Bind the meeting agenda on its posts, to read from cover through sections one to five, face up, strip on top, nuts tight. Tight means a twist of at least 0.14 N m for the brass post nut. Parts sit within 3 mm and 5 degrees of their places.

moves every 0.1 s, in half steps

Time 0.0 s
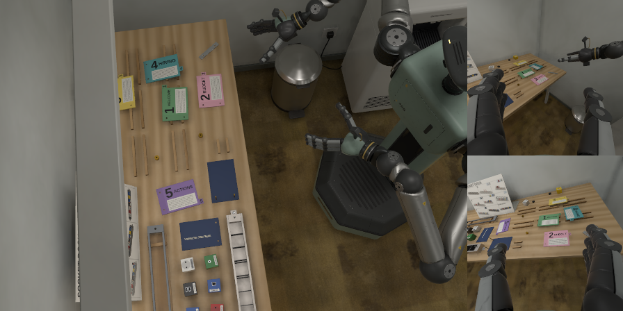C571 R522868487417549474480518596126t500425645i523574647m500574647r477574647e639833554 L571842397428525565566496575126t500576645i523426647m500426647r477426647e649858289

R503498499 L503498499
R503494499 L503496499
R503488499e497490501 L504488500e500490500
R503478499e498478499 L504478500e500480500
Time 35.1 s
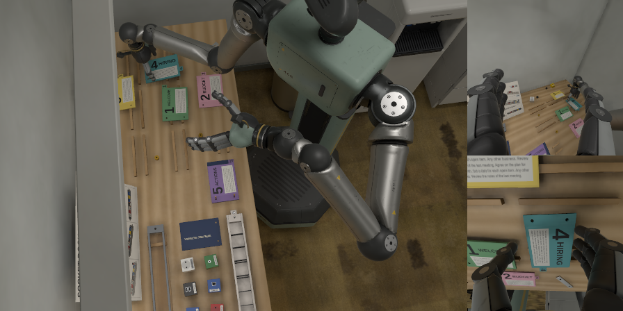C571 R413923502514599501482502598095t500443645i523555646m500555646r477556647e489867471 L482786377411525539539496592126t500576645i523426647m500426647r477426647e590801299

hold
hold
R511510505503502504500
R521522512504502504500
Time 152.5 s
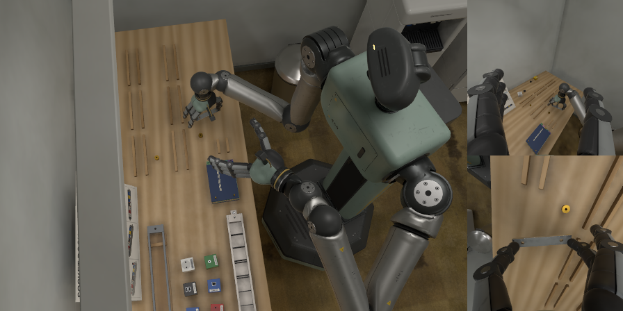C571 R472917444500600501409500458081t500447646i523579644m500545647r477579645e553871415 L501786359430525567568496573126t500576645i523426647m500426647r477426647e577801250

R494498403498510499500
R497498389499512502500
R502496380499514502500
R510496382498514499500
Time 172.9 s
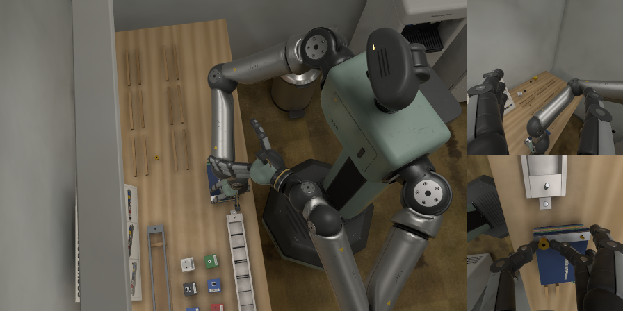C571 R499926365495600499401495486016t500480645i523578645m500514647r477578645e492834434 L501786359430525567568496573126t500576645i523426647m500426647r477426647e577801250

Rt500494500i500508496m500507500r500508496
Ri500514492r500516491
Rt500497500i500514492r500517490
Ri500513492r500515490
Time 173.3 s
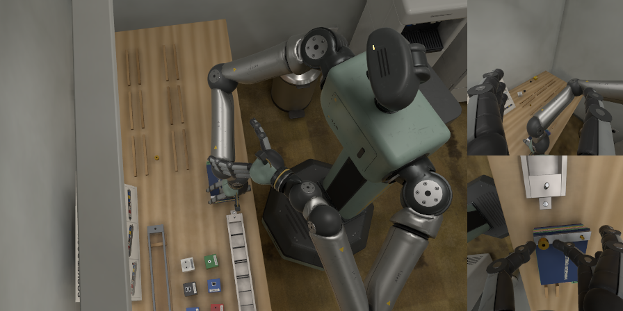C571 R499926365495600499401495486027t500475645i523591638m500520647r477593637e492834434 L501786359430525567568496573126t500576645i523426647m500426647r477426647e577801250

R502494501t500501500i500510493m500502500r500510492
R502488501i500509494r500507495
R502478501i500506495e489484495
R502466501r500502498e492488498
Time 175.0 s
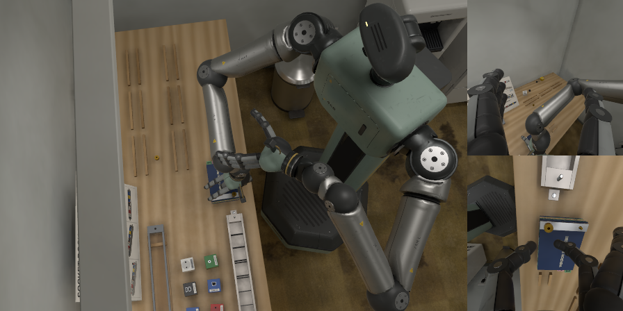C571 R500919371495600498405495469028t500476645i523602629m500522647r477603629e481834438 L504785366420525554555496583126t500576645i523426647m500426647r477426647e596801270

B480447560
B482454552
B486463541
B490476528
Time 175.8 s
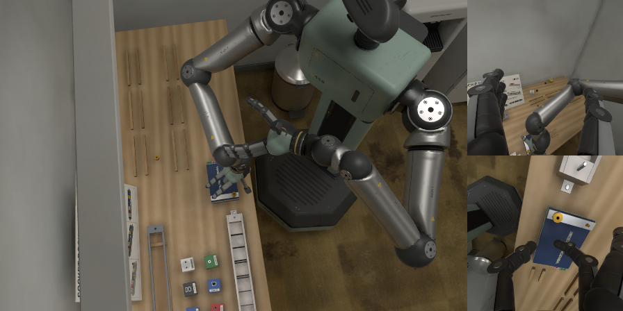C571 R501919376496600498412495452028t500476645i523602629m500522647r477603629e470834438 L505786371411525538538496592126t500576645i523426647m500426647r477426647e614801295

hold
hold
hold
hold
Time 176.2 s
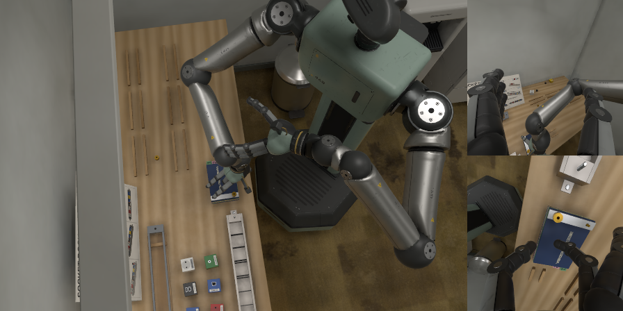C571 R501919377496600498412495452028t500476645i523602629m500522647r477603629e470834439 L505786372411525538539496592126t500576645i523426647m500426647r477426647e614801295

hold
hold
R477498511492494507500e481480524
R447498525483488516500e466468559
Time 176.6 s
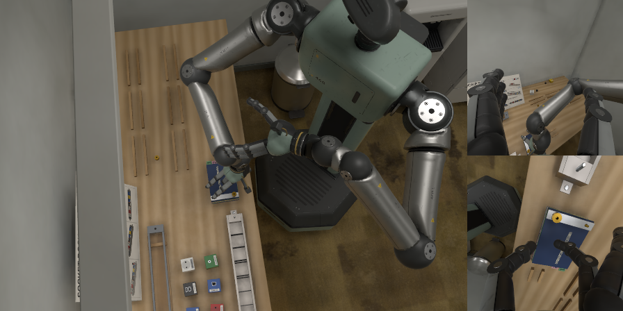C571 R499919377494600495413492451028t500476645i523602629m500522647r477603629e468832441 L505786371411525538539496592126t500576645i523426647m500426647r477426647e614801295

R419500538475480523500e468472605
R399500546472476529500e476472638
R387498551481474529500
R384498549491476527500
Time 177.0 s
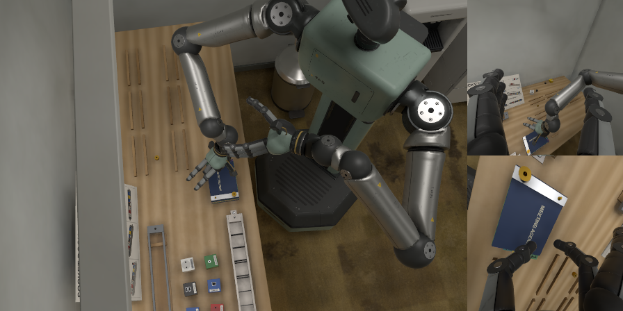C571 R477919385477595477426468440028t500476645i523602629m500522647r477603629e462825466 L505786372411525538539496592126t500576645i523426647m500426647r477426647e614801295

R403498537498480521500
R424498527502484514500
R428498524506486510500
R419498529513484506500
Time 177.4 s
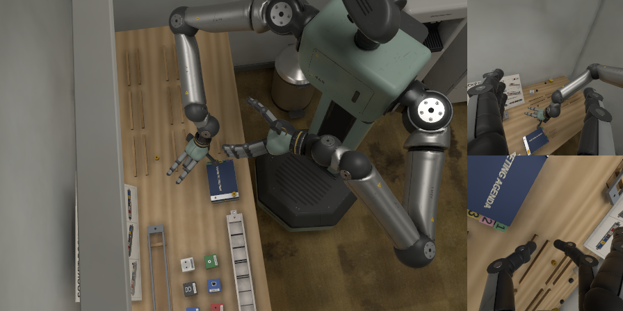C571 R457919392469592474440460431028t500476645i523602629m500522647r477603629e461819477 L505786372411525538539496592126t500576645i523426647m500426647r477426647e614801295

R401500538519480498500e487468503
R389502543524476487500t500499500
R388500540525476477500
R406502531524478470500
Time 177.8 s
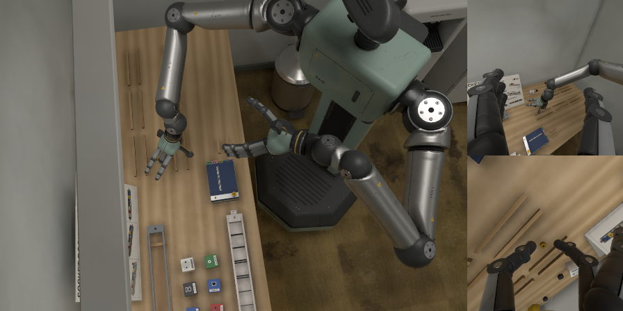C571 R434920401481597485451477416029t500476645i523602629m500522647r477603629e458813475 L505786372411525538539496592126t500576645i523426647m500426647r477426647e614801295

R420506525521484472500
R454516515514490480500
R475518510508494488500
R493508505
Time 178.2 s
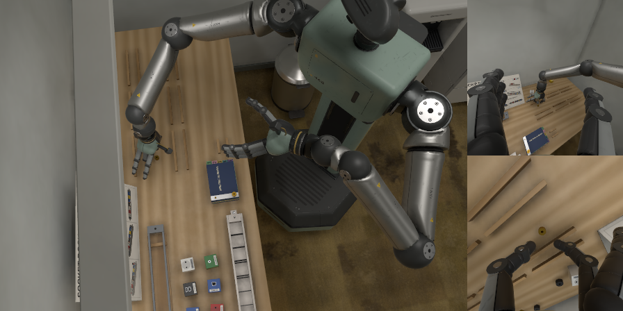C571 R422924404498600495457495410029t500476645i523602629m500522647r477603629e457814462 L504786372411525538539496592126t500576645i523426647m500426647r477426647e614801295

hold
hold
hold
hold
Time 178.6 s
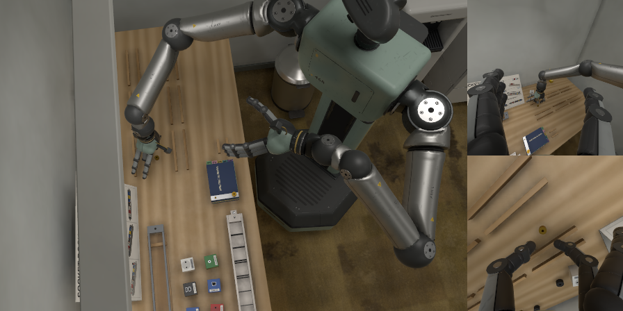C571 R422924405498600495457495410029t500475645i523602629m500522647r477603629e457814462 L505786372411525538539496592126t500576645i523426647m500426647r477426647e614801295

hold
R503498499
hold
R504496500
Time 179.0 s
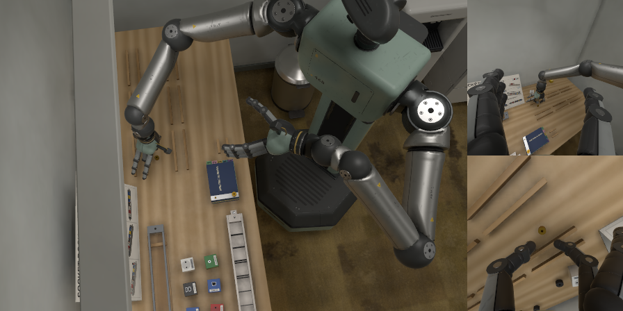C571 R422924405498600495457495410029t500475645i523602629m500522647r477603629e457814462 L505786372411525538539496592126t500576645i523426647m500426647r477426647e614801295

hold
hold
R505520498502504501500
R508542497502506501500
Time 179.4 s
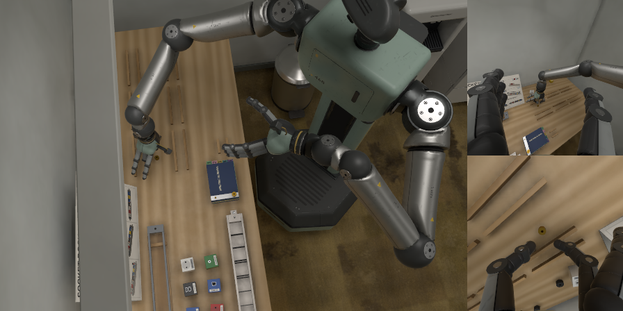C571 R422925404498600495456495411029t500475645i523602629m500522647r477603629e457815461 L505786372411525538539496592126t500576645i523426647m500426647r477426647e614801295

R510544498500506500500
R507534499
R504526497499502502500
R503522499
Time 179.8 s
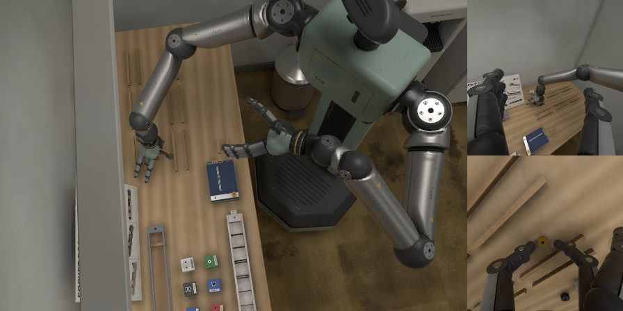C571 R423934404498600496453495412029t500475645i523602629m500522647r477603629e459820457 L505786372411525538539496592126t500576645i523426647m500426647r477426647e614801295

R502512501
R504502502500500500500
hold
hold
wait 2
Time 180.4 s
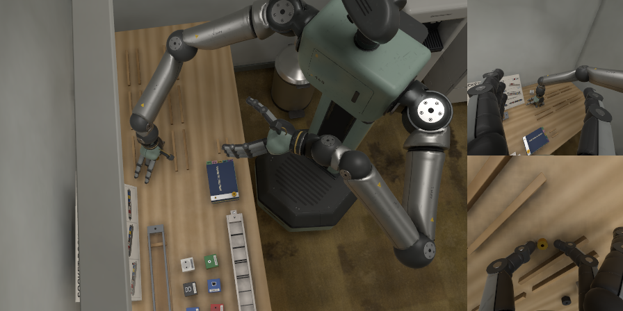C571 R423936404497600496453495412029t500475645i523602629m500522647r477603629e460821456 L505786372411525538539496592126t500576645i523426647m500426647r477426647e614801295

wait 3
R504500502
R504502502
hold
R502502501t500501500m500498500
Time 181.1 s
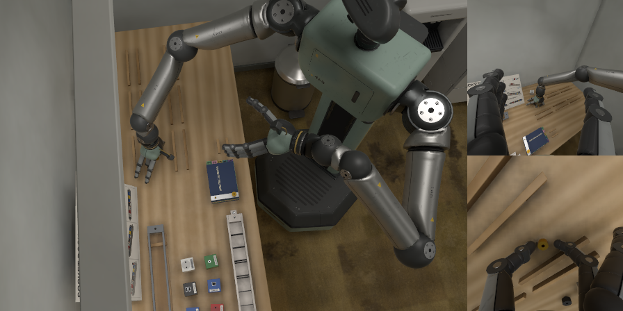C571 R423936404497600496453495412029t500476645i523602629m500522647r477603629e460821456 L505786372411525538539496592126t500576645i523426647m500426647r477426647e614801295

Rt500504500m500494500
hold
Rm500494500
Rt500504500m500494499
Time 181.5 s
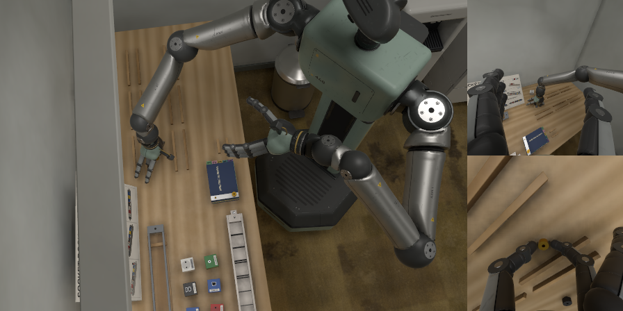C571 R423936404498600496453495412020t500478645i523602629m500516647r477603629e460821456 L505786372411525538539496592126t500576645i523426647m500426647r477426647e614801295

Rt500504500m500494500
Rt500504500m500495500
Rt500504500m500498500
Rt500502499i500500501m500496498r500499501
Rt500505498i500497503m500491496r500495504
R503500499t500507498i500494505m500489495r500494505
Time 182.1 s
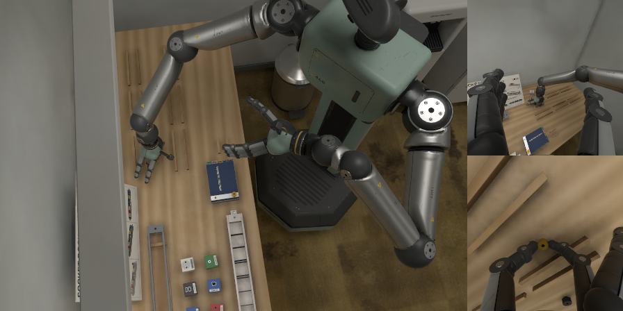C571 R423936404498600496453495412015t500479645i523602630m500511646r477601630e460821456 L505786372411525538539496592126t500576645i523426647m500426647r477426647e614801295

R503498499t500507498i500494505r500494505
R502492501t500508498i500494505r500494505
R504486502t500507498i500494505m500492497r500494505
R504478502t500504499i500493505m500495498r500493505
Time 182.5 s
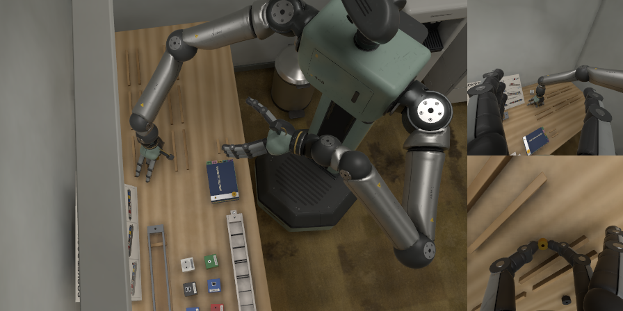C571 R423935404497600496453495412013t500480645i523595636m500511646r477594636e460821457 L504786372411525538539496592126t500576645i523426647m500426647r477426647e614801295

R504472502t500503499i500496503m500497499e493482505
R503466504i500499500r500499501
R504454502m500495498r500499500
R504444502r500501499
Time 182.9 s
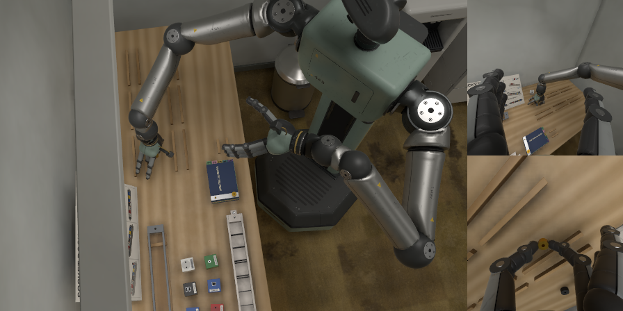C571 R423928405497600496453495412014t500480645i523591638m500512646r477590639e458816461 L505786372411525538539496592126t500576645i523426647m500426647r477426647e614801295

R503438504i500499501r500502498
R504444504r500500499
R504462502
hold
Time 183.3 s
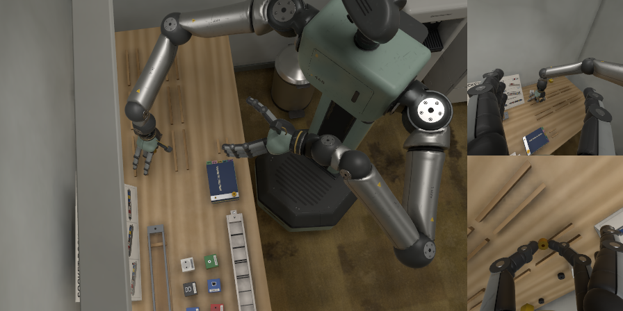C571 R423917405497600495453494412014t500480645i523590639m500512646r477590638e456811465 L505786372411525538539496592126t500576645i523426647m500426647r477426647e614801295

Ri500501499
hold
R505498498499502502500
R521500488493510510500i500499500r500501500
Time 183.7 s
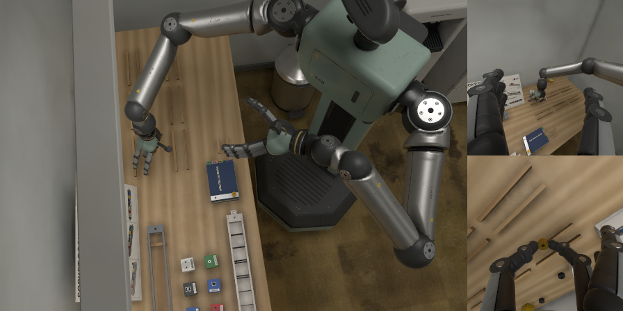C571 R423917405497600495452494412014t500480645i523591638m500512646r477589638e456811465 L504786372411525538539496592126t500576645i523426647m500426647r477426647e614801295

R543500477486518520500
R571502461476528530500
R588500448470536534500e513518540
R596500441468540524500m500494498r500499501e511524514
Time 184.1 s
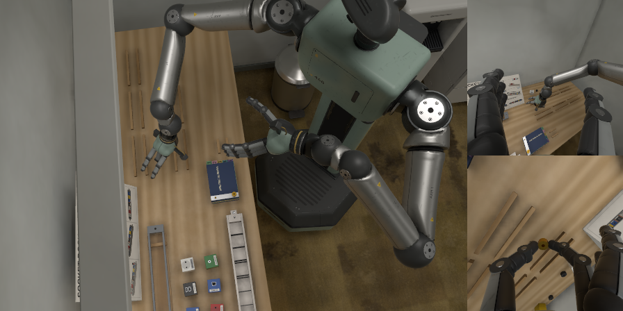C571 R436917397475595483439471426014t500480645i523589639m500512646r477590638e459814475 L505786372411525538539496592126t500576645i523426647m500426647r477426647e614801295

R595500440468538511500m500495498
R577500449476530499500t500504499i500499501m500494498r500498501
R557498461486522493500i500497502m500492497r500496502
R556498463490522488500i500496503m500494498r500496502
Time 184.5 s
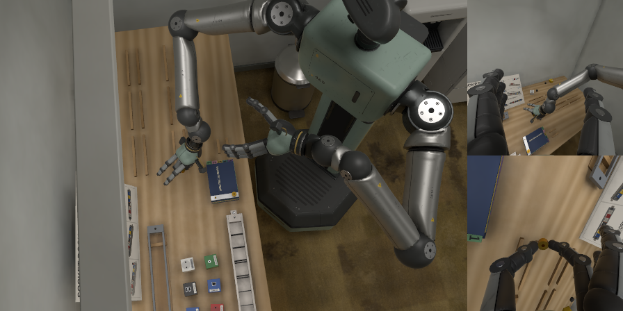C571 R453917385468591473424458449014t500480645i523589639m500512646r477588640e461820473 L505786372411525538539496592126t500576645i523426647m500426647r477426647e614801295

R566500457493526483500t500503499m500495498
R581500444499532475500i500500501m500496499r500501500e509534415
R587498438511536470500i500502499m500495498r500502499
R575498444518534469500t500504499m500494498
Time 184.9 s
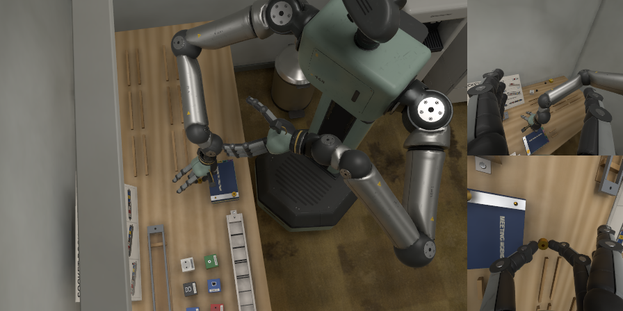C571 R469918374479596480408474470014t500480645i523589640m500512647r477587640e463828456 L505786372411525538539496592126t500576645i523426647m500426647r477426647e614801295

R557502457521528475500t500505498i500505497m500493497r500498501e532532391
R546504465521522479500t500506498i500506496m500492497r500496502e549550406
R538514478517516484500i500505497m500490496r500494503e549546433
R525522490512510490500t500504499m500494498r500496502e531526455
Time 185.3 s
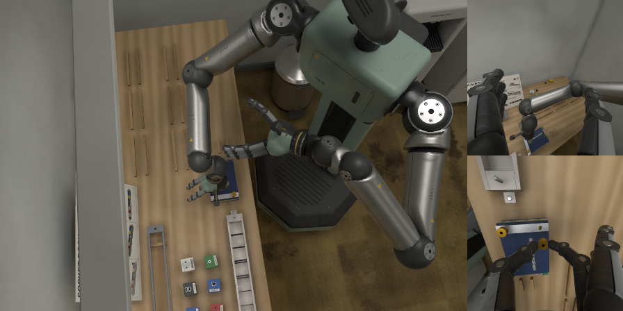C571 R480920367493600497401493484013t500480644i523590640m500511646r477584642e472837438 L505786371411525538539496592126t500576645i523426647m500426647r477426647e614801295

R509514496t500502499i500503498m500496498r500501500
Ri500504497r500504498
R502498501500500500500i500504497r500505497
Rm500496499r500504497
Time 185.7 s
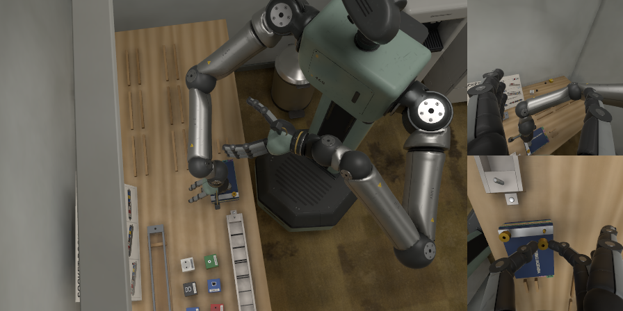C571 R481922366495600499401495486014t500480644i523592638m500512646r477586641e474838435 L505786372411525538539496592126t500576645i523426647m500426647r477426647e614801295

R501498498
R500500491
R499500484500502500500e500488478
R499502484e498484477
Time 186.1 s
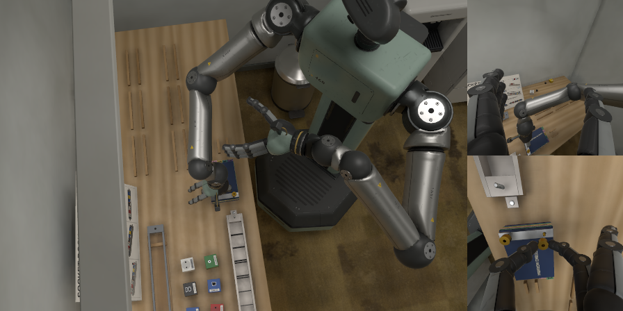C571 R481923364495600500401495487014t500480644i523593637m500512647r477589639e474837433 L505786372411525538539496592126t500576645i523426647m500426647r477426647e614801295

R498504490e497488483
hold
hold
hold
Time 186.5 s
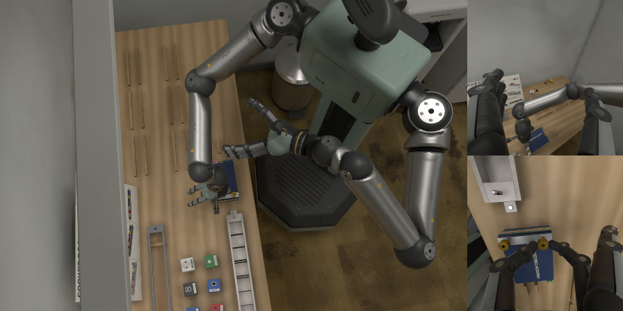C571 R481924362495600500401495487014t500480644i523593637m500512647r477589639e473836431 L505786371411525538539496592126t500576645i523426647m500426647r477426647e614801295

R502498501
hold
R500500500
R500502500
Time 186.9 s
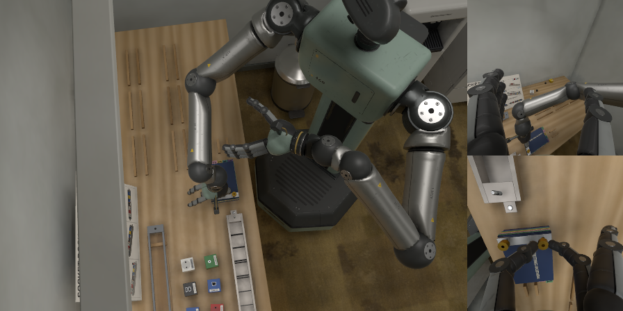C571 R481924362495600500401495487014t500480644i523593637m500512647r477589639e473836431 L505786372411525538539496592126t500576645i523426647m500426647r477426647e614801295

R501506503
R501508503
R501506503
R502506501
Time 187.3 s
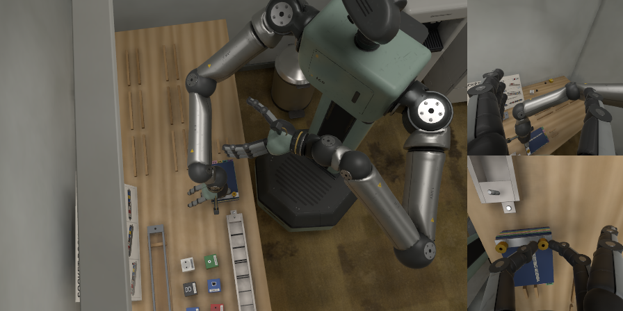C571 R480926362495600499401495487014t500480644i523593637m500512647r477589639e474836431 L505786372411525538539496592126t500576645i523426647m500426647r477426647e614801295

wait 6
R500498500
hold
hold
Rm500497499r500501500
Rt500501500i500501500m500499500r500501500
Rt500499500m500501500r500499500
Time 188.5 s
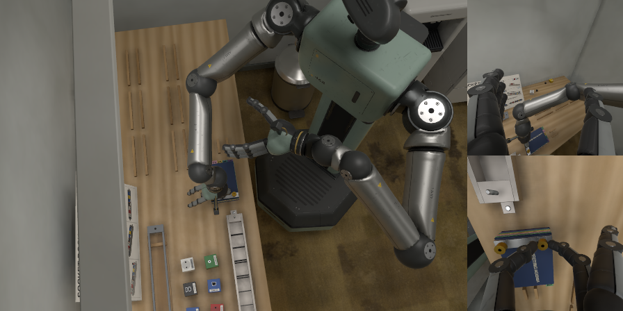C571 R480926362495600500401495487015t500479644i523593637m500512647r477590639e474836431 L505786372411525538539496592126t500576645i523426647m500426647r477426647e614801295

Rr500499500
Rt500499500i500500501m500501500
R501498503t500499500m500502500
Rt500496500m500504500
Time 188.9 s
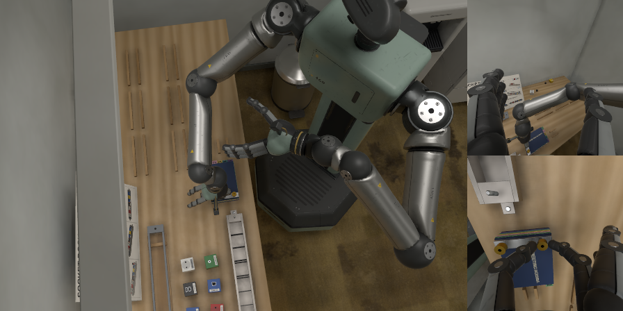C571 R480926362495600499401495487018t500477645i523593637m500513647r477589639e474836431 L505786372411525538539496592126t500576645i523426647m500426647r477426647e614801295

Ri500499500
Ri500502498m500503500r500502499
Rt500499500i500506496m500506500r500507496
Ri500509493r500508495
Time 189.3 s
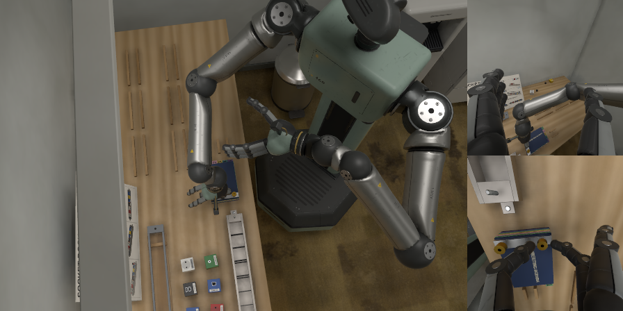C571 R480926362495600499401495487026t500474645i523590639m500517647r477591637e474836431 L505786372411525538539496592126t500576645i523426647m500426647r477426647e614801295

R502494501i500508494r500508494
R502488501i500505496m500504500r500507494
R501474503i500504497r500506495
R501462503499496502500t500499500i500504497m500503500e496496503
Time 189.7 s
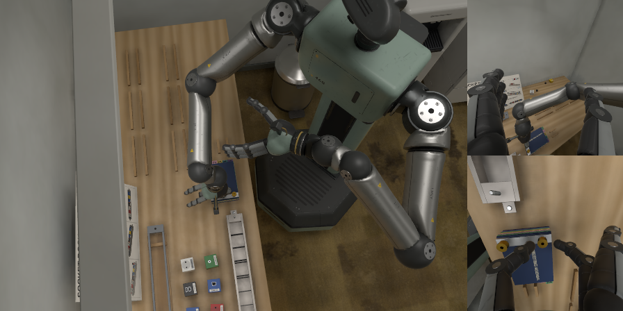C571 R480924362495600499401495487031t500474645i523596635m500523647r477600631e473836431 L505786372411525538539496592126t500576645i523426647m500426647r477426647e614801295

R504452506494484504500m500503500e486488515
R506452514490470506500i500504496e470472530
R509456518486458511500t500498500i500504496m500503500e458454539
R512466521485450513500m500502500e458450544
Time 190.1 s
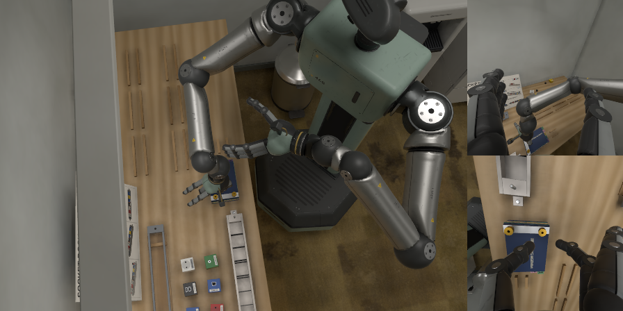C571 R481914364491599490406488467035t500473645i523598633m500526647r477602629e467830438 L505786372411525538539496592126t500576645i523426647m500426647r477426647e614801295

R512472521486448515500t500497500m500502500e468462547
R511478519488456514500t500498500
R508486511494476508500
R504494504497492501500
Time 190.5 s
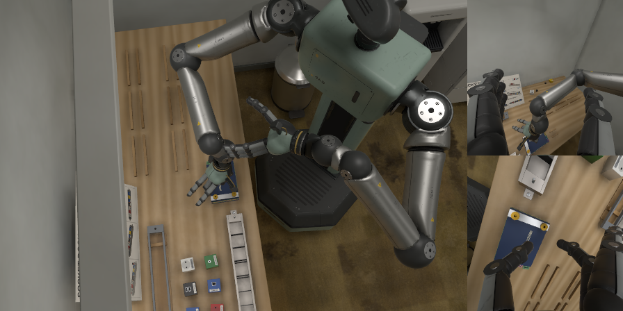C571 R483909367486597478422476442039t500471645i523597634m500527647r477602629e462824447 L505786372411525538539496592126t500576645i523426647m500426647r477426647e614801295

hold
hold
hold
hold
R501500503
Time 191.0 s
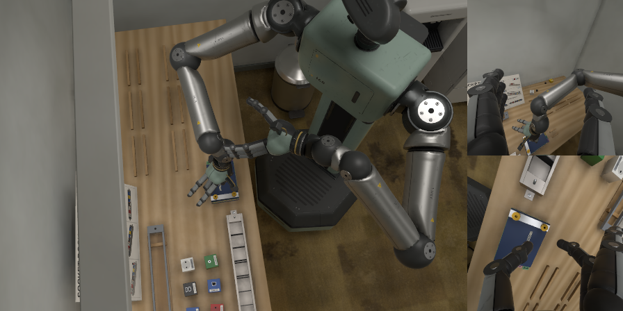C571 R483909367487597478422476442039t500471645i523597634m500527647r477602629e462824447 L505786372411525538539496592126t500576645i523426647m500426647r477426647e614801295

hold
hold
hold
B500500496
B500499486
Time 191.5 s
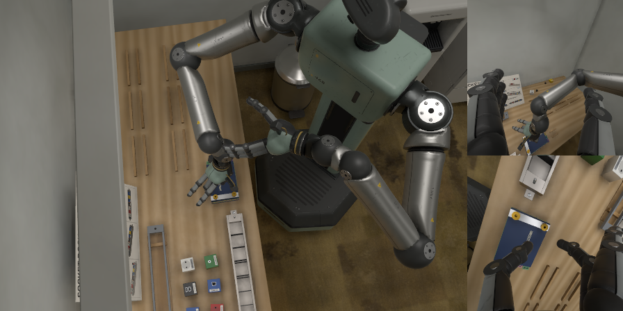C571 R483909368487597478422476442039t500471645i523597634m500527647r477602629e462824448 L505786372411525539539496592126t500576645i523426647m500426647r477426647e613801295

B500498473
B499497460
B499497448
B499496439
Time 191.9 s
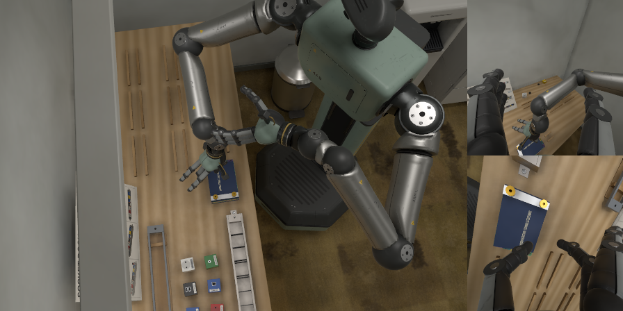C571 R476909382484597480416476451039t500471645i523597634m500527647r477602629e464824464 L498786383416525549549496587126t500576645i523426647m500426647r477426647e597801295

B499496432
B499496428
B499496426
B498495429
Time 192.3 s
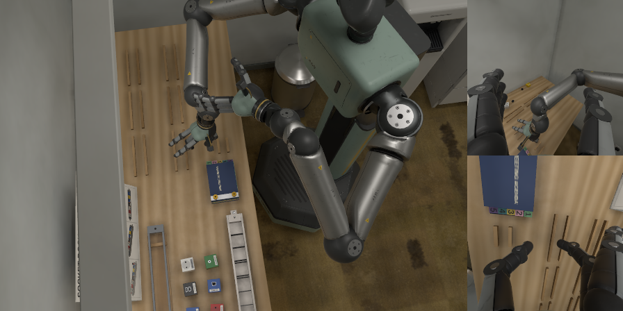C571 R467909411480597484407476471039t500471645i523597634m500527647r477602629e473824493 L488786408429525566567496574126t500576645i523426647m500426647r477426647e566801299

B498496433
B499496439
B500497448
B500498460
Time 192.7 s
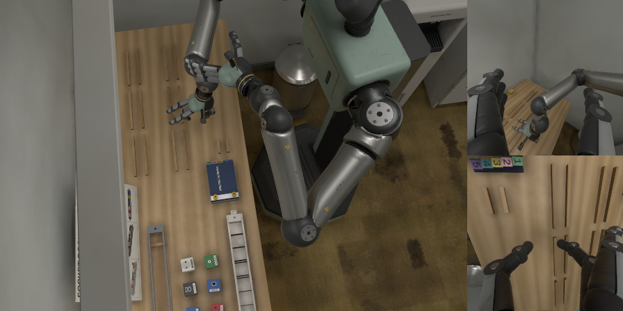C571 R464909437478597487404476488039t500471645i523597634m500527647r477602629e486824516 L485786430442525578580496560126t500576645i523426647m500426647r477426647e541801308

B499498472
B499499485
hold
hold
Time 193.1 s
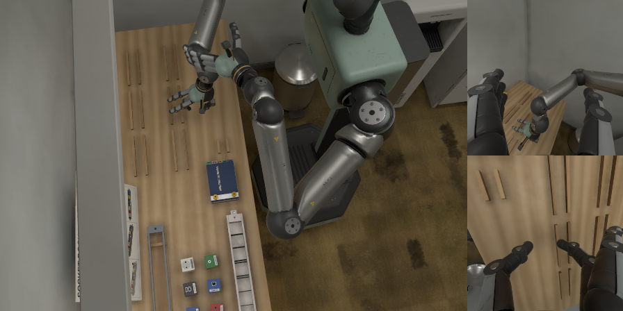C571 R465909444477597488403476494039t500471645i523597634m500527647r477602629e491824523 L485786436447525581583496556126t500576645i523426647m500426647r477426647e534801312

hold
hold
hold
hold
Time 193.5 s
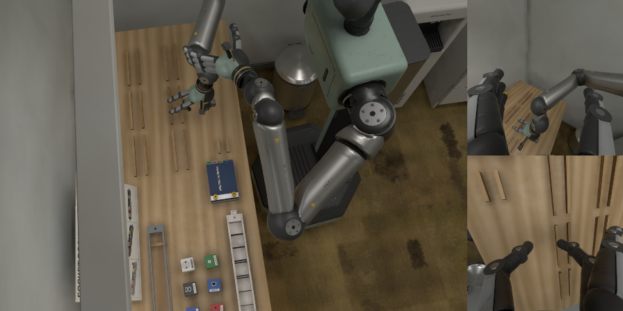C571 R464909444477597489403476494039t500471645i523597634m500527647r477602629e490824522 L485786435447525581583496556126t500576645i523426647m500426647r477426647e534801312

hold
hold
hold
Rt500499500i500504497m500501500
Rt500492503i500499500m500508502r500496504
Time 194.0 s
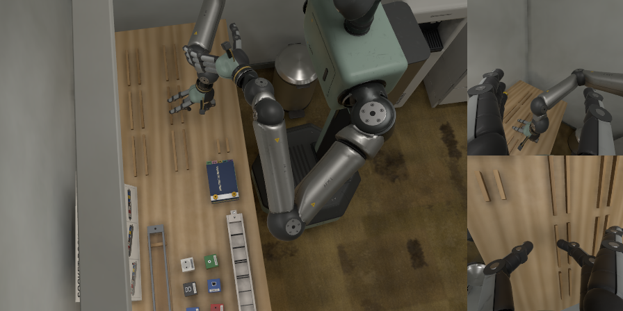C571 R465909444477597489403476494039t500471645i523598633m500528647r477602629e490824522 L485786435446525581583496556126t500576645i523426647m500426647r477426647e534801312

Rt500476505i500492506m500520503r500486510
Rt500466503i500482511m500535502r500477515
Rt500463498i500478512m500534499r500476514
Rm500523497r500484508
